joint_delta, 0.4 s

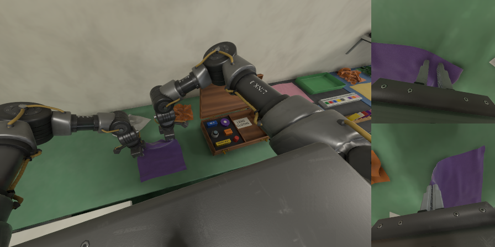R joints 88 2 -116 96 -64 -4 98, 452 -36 96, -1 -1 -100, -100 8 1, 2. L joints 79 17 -120 97 -58 -14 78, 451 146 13, 0 0 -100, 100 -1 0, 20. Torso joints 824. Base. Camera 118 -21 709, 54 -17 -83, -29 -96 0

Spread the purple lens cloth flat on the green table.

R500500500499500501499498 L494508500533495479520500 B500500500
